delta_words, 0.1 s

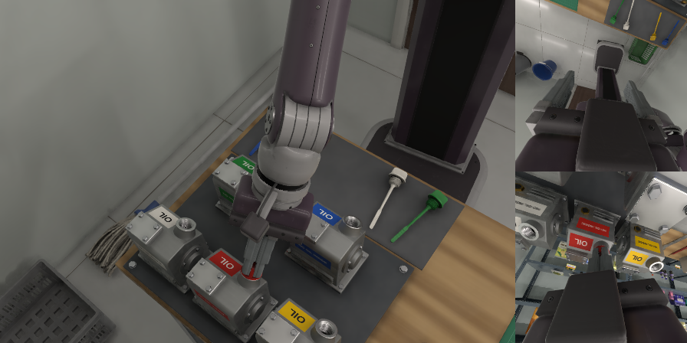R -66 640 266, -31 87 -37, 94 24 -23, 4. L 317 335 491, 0 100 0, -85 0 52, 94. Camera 771, -8 84 54, 100 10 0

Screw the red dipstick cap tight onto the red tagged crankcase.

R left 1 tipaway 0 close 4 L right 0
